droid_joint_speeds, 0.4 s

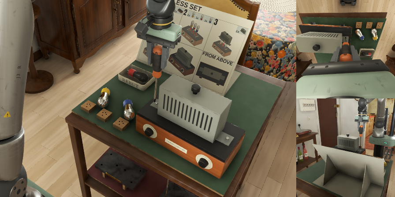R joints -15 22 -26 93 10 67 -19, 550 -50 287, 0 0 -100, -8 100 0, 31. Torso joints 525. Camera -85 -407 794, 64 38 -67, 54 -84 3

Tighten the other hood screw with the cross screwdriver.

[0.43, -0.25, 0.14, 0.29, -0.16, -0.08, -1.71, 0.80, 0.000]
